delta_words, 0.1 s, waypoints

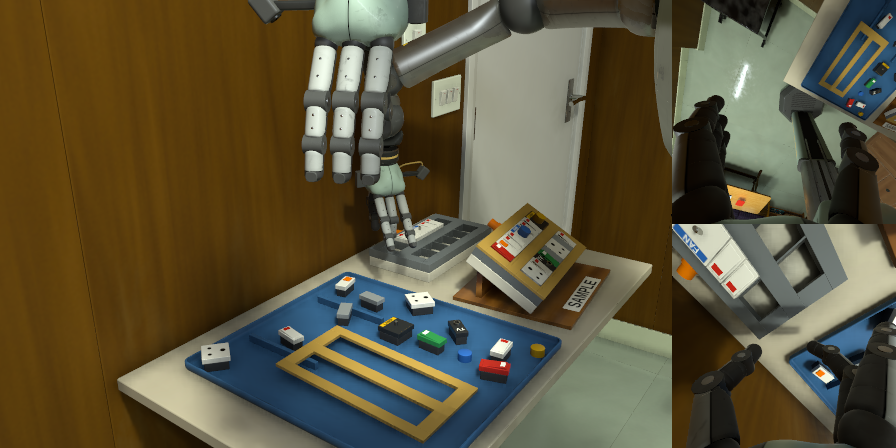R 84 502 1294, -1 100 3, 33 4 -94, 52, tips 0 -36 145, 23 99 133, 0 34 147, -23 99 133. L 22 142 584, 0 100 0, 27 0 96, 126, tips 0 76 145, 23 -74 147, 0 -74 147, -23 -74 147. Base. Camera 598, -1 35 94, 100 2 0

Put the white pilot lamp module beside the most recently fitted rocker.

R left 52 down 6 near 67 tipnear 2 cw 30 open 1t500500500i500503497r500504497 L away 1 tipaway 0 B500500500
